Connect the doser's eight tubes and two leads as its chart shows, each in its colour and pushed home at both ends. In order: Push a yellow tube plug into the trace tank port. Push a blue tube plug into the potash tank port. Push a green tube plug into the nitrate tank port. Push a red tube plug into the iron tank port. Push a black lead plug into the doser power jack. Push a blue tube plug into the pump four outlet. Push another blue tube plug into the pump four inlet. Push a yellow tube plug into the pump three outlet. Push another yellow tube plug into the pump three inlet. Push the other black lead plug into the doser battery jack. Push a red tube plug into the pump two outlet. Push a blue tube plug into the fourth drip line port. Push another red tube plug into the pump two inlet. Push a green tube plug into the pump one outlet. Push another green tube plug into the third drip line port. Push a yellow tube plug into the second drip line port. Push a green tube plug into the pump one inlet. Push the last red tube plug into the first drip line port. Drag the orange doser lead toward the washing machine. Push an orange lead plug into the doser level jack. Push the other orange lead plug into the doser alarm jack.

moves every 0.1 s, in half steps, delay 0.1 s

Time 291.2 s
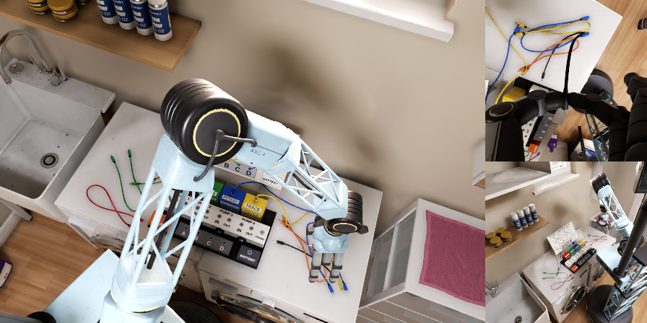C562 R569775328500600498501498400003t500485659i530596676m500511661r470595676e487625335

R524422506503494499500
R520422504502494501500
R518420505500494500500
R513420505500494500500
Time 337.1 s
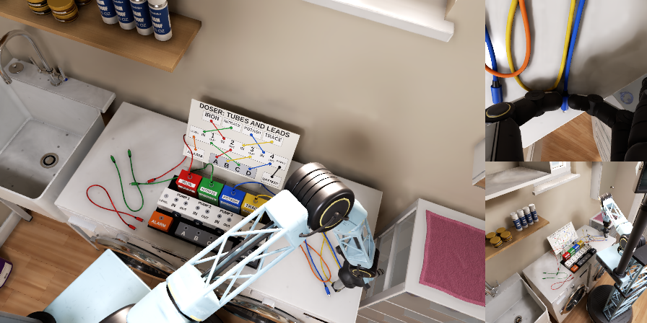C562 R613851316513599497588490547008t500482656i530619662m500514658r470621660e547682327

R498496503t500496502i500504497m500503501
hold
Rt500499501
hold
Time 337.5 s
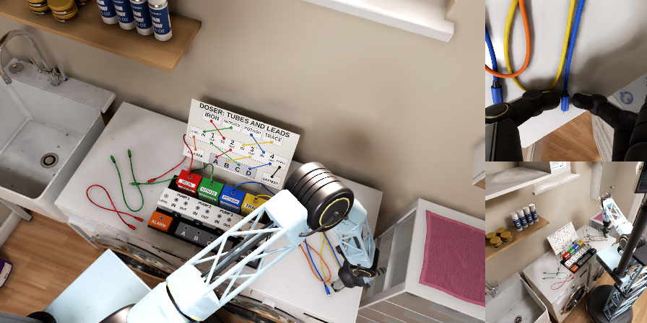C562 R613851317513599497588490547016t500479658i530624658m500518660r470625657e546682327

hold
Rt500501500
Rt500502499m500498500
Rt500506499m500495500
R500498500t500505500
Rt500504500m500495500
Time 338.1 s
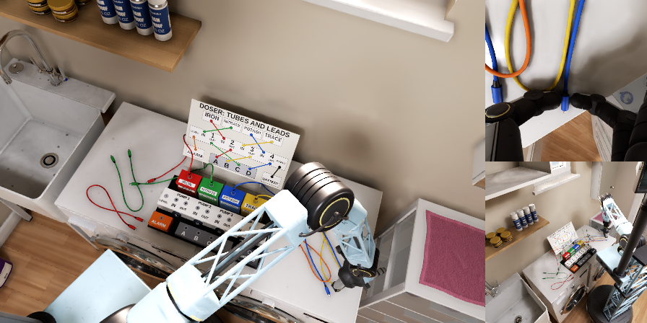C562 R613851317513599497588490547010t500482658i530623658m500515660r470625657e546682327

R500500500t500504500m500495500
Rm500495500
Rt500502499i500501499m500496498
Rt500503498i500499501m500494497r500498502
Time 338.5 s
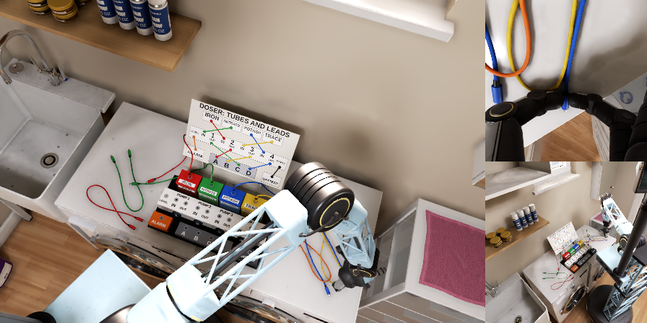C562 R613850317513599497588489547004t500485659i530623658m500512661r470625657e546682327

Rt500504497i500498502m500493496r500496503
Ri500497502m500492496r500495504
R500500500t500505497i500497502m500491495r500496503
R500496500i500497502r500493505
